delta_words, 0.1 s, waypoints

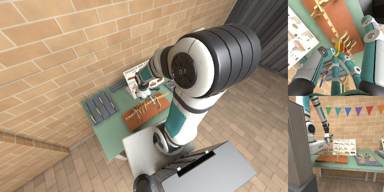R -4 658 426, 1 99 10, -78 7 -63, 3, tips 0 -10 147, 89 -29 145, 6 8 147, -6 6 146, -89 -29 145. Base. Camera 913, 0 83 56, 100 0 0

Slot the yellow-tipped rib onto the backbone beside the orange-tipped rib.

R down 5 tipright 1 close 3t499516490i500500500m495492495r510485489l499499500 B500500500
